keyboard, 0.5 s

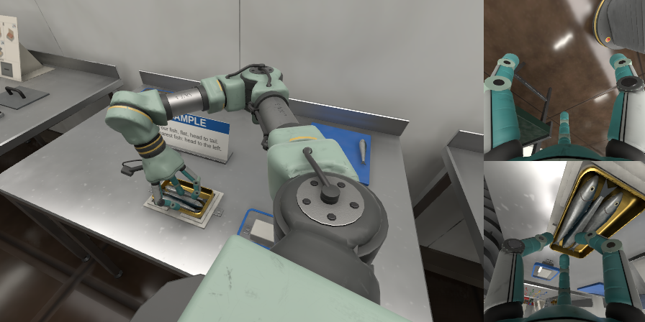R -149 466 349, 28 95 -12, 48 -3 88, 40, tips 0 -28 146, 24 14 146, -24 14 146. L -398 289 -535, 0 100 0, 47 0 88, 142, tips 0 82 147, 71 -41 147, -71 -41 147. Base. Head -62 44. Camera 521, 0 69 72, 100 0 0

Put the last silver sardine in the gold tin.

R> d86 r10 w30 i1 e13 j2 z4
